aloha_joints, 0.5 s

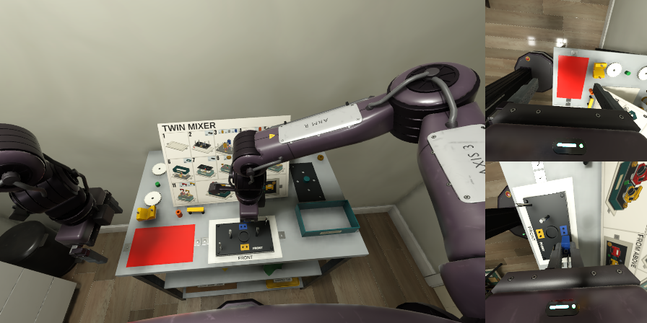R joints 96 16 -119 103 -62 0 89, 404 -41 93, -1 0 -100, 100 -6 -1, 15. L joints 109 78 -113 132 -84 0 53, 338 302 193, 0 0 -100, 100 0 0, 110. Torso joints 837. Base. Head -4 51. Camera 131 -4 692, 63 -5 -78, -8 -100 0
[1.906, 1.360, -1.974, 2.306, -1.472, -0.005, 0.931, 1.00, 1.681, 0.286, -2.072, 1.804, -1.090, 0.002, 1.547, 0.13, 0.837, 0.000, 0.000, 0.000, -0.078, 0.886]

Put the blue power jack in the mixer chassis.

[1.899, 1.359, -1.980, 2.303, -1.462, -0.014, 0.929, 1.00, 1.634, 0.234, -2.102, 1.766, -1.042, -0.031, 1.503, 0.00, 0.840, 0.000, 0.000, 0.000, -0.078, 0.886]
